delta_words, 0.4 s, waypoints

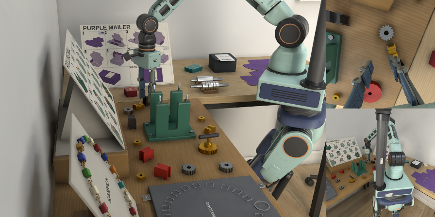R -51 561 1392, 0 100 1, -67 -1 75, 42. Base. Camera 633, 1 41 91, 100 -3 0

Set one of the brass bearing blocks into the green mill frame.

R left 33 down 1 away 23 ccw 2 B500500500
